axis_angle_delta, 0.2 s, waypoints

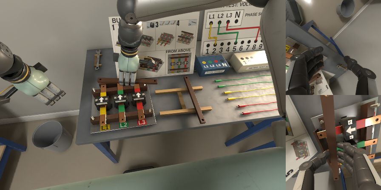R 531 -7 118, 1 12 -99, -98 20 2, 14, tips 0 -17 144, 23 15 147, 0 16 146, -23 16 147. L 477 279 174, 33 4 -94, 72 63 28, 54, tips 0 37 145, 23 -35 147, 0 -35 147, -23 -35 147. Base. Head -9 56. Camera 126 -9 591, 55 -9 -83, -16 -99 0

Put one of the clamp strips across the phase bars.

right position: 0.9 3.7 -1.2; rotation: 0.03 -0.06 1.00 9.1; gripper: 0.0; thumb: 0.0 2.0 -0.9; index: 0.0 -1.0 -0.4; middle: 0.0 -1.0 -0.4; ring: 0.0 -1.1 -0.4
left position: 0.0 0.0 0.0; gripper: 5.4; thumb: 0.0 0.0 0.0; index: 0.0 0.0 0.0; middle: 0.0 0.0 0.0; ring: 0.0 0.0 0.0
base: 0.0 0.0 0.0
head: 0.1 0.0
